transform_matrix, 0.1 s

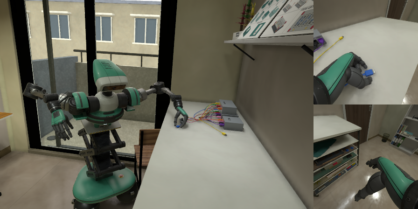R 416 -337 65, 15 44 -88, 94 -34 -1, 96, tips 15 -12 123, 21 106 124, 4 106 125, -13 107 122, -28 104 102. L 544 348 14, 19 -54 -82, -95 -32 -1, 18, tips 16 -24 124, 15 -70 125, 7 -43 74, -10 -40 66, -22 -39 59. Base. Camera 1542 -588 568, -77 57 -29, 58 81 5
right matrix: 0.305 0.940 0.149 0.416 0.830 -0.340 0.442 -0.337 0.466 -0.011 -0.885 0.065; gripper: 0.096; thumb: 0.015 -0.012 0.123; index: 0.021 0.106 0.124; middle: 0.004 0.106 0.125; ring: -0.013 0.107 0.122; little: -0.028 0.104 0.102
left matrix: 0.263 -0.946 0.190 0.544 -0.779 -0.324 -0.536 0.348 0.569 -0.007 -0.822 0.014; gripper: 0.018; thumb: 0.016 -0.024 0.124; index: 0.015 -0.070 0.125; middle: 0.007 -0.043 0.074; ring: -0.010 -0.040 0.066; little: -0.022 -0.039 0.059
base: 0.000 0.000 0.000

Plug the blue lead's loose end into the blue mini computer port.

right matrix: 0.306 0.941 0.149 0.416 0.830 -0.340 0.442 -0.337 0.466 -0.011 -0.885 0.065
left matrix: 0.263 -0.946 0.189 0.544 -0.780 -0.324 -0.536 0.346 0.568 -0.006 -0.823 0.012; thumb: 0.014 -0.024 0.124; index: 0.015 -0.069 0.125; little: -0.021 -0.039 0.059
